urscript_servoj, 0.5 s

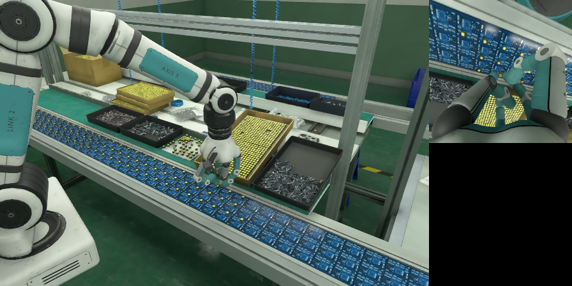R joints 15 12 113 1 55 -86, 511 -120 57, 0 1 -100, 34 94 1, 28, tips 0 27 99, 26 -9 109, 7 10 147, -16 21 108, -11 -4 147. Torso joints 471. Base. Camera 77 -656 565, 54 69 -49, 78 -62 -2
servoj([0.2675, 0.2080, 1.9684, 0.0130, 0.9640, -1.4957])
rq_move(210)
set_thumb([0.000, 0.027, 0.099])
set_index([0.026, -0.009, 0.109])
set_middle([0.007, 0.010, 0.147])
set_ring([-0.016, 0.021, 0.108])
set_little([-0.011, -0.004, 0.147])
set_torso([0.471])
set_base([0.000, 0.000, 0.0000])

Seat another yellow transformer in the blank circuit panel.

servoj([0.5015, 0.3399, 1.8250, 0.0096, 0.9759, -1.5113])
set_thumb([0.000, 0.027, 0.100])
set_middle([0.006, 0.009, 0.146])
set_ring([-0.016, 0.022, 0.108])
set_little([-0.011, -0.003, 0.146])
set_base([0.000, 0.000, -0.0001])
